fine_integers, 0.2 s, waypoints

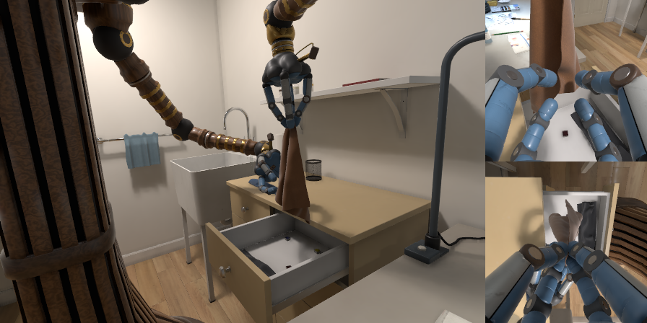R 463 -251 473, 0 -14 -99, -70 71 -10, 1, tips 0 -8 180, 11 3 183, 0 12 181, -11 -1 183. L 477 -166 273, -40 -88 -26, -72 13 68, 40, tips 0 30 179, 30 0 179, 0 -30 178, -30 0 179. Base. Camera 0 -781 494, 48 86 -18, 86 -50 -7
46267,-25090,47347,11679,-28481,1991,73,0,-834,18013,1059,283,18346,-14,1199,18129,-1146,-70,18331,47725,-16638,27324,15046,-10531,2523,3974,0,2951,17896,2990,-7,17890,38,-2984,17842,-2977,36,17855,0,0,0

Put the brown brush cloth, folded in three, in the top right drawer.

46246,-25045,47264,11684,-28482,1984,0,0,737,17079,-1649,-6,16782,-24,-1202,16653,1511,-4,16698,48071,-16838,27724,14637,-11354,1857,4005,0,3042,17894,2979,-8,17894,39,-2994,17838,-2967,35,17859,59,-11,-3
